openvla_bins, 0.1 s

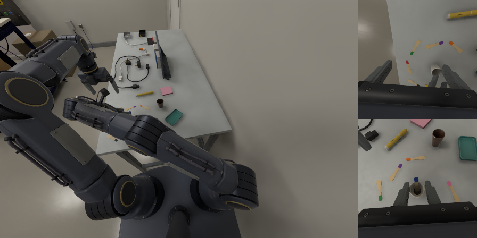R -293 -38 641, 35 -1 94, 86 39 -32, 33. L -385 -146 625, 0 55 83, 100 -6 4, 110. Camera 618, 0 -55 -84

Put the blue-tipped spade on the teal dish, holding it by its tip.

130 128 134 130 128 128 77 128 128 128 128 128 128 255
